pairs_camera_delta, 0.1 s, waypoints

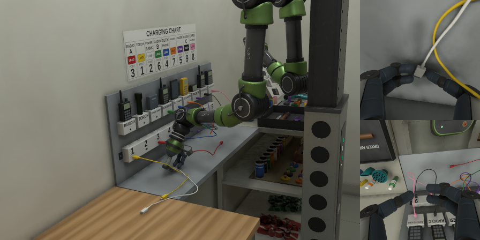R 358 -196 1952, -14 92 38, -49 27 -83, 21, tips 0 -19 130, 12 19 130, -12 18 130. L -26 212 1607, -4 87 49, -60 37 -71, 22, tips 0 20 130, 12 -19 131, -12 -18 130. Base. Camera 646, -6 -96 -27

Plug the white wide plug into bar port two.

R: position x=-1 y=+0 z=-1 rotation rx=+0.2 ry=+0.0 rz=-0.2 grip=-1 thumb thumb_x=+0 thumb_y=+0 thumb_z=+0 index index_x=+0 index_y=+0 index_z=+0 middle middle_x=+0 middle_y=+0 middle_z=+0 | L: position x=+1 y=-8 z=-3 rotation rx=-0.9 ry=+0.8 rz=+0.9 grip=+1 thumb thumb_x=+0 thumb_y=+1 thumb_z=+0 index index_x=+0 index_y=+0 index_z=+0 middle middle_x=+0 middle_y=-1 middle_z=+0 | base forward=+0 left=+0 turn_left=+0.0
